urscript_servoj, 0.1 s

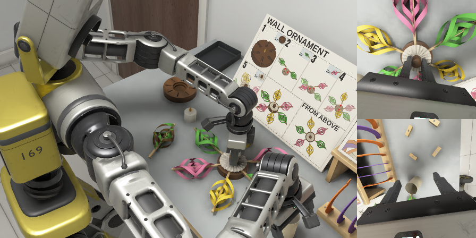R joints 90 93 -96 122 -111 77 -65, 373 -437 134, 28 -18 -94, -96 -14 -25, 84. L joints 77 -17 -93 53 -100 83 -151, 432 -147 48, -1 0 -100, 66 75 0, 25. Torso joints 385. Base. Camera -127 -742 974, 38 61 -70, 85 -53 0
servoj([1.5729, 1.6196, -1.6752, 2.1241, -1.9318, 1.3352, -1.1267]) # right
rq_move(61) # right
servoj([1.3453, -0.2977, -1.6315, 0.9209, -1.7409, 1.4486, -2.6291]) # left
rq_move(198) # left
set_torso([0.385])
set_base([0.000, 0.000, 0.0000])

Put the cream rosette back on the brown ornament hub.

servoj([1.5732, 1.6185, -1.6749, 2.1219, -1.9306, 1.3355, -1.1280]) # right
servoj([1.3440, -0.2994, -1.6402, 0.9172, -1.7371, 1.4416, -2.7345]) # left
rq_move(254) # left
set_base([0.000, 0.000, -0.0001])
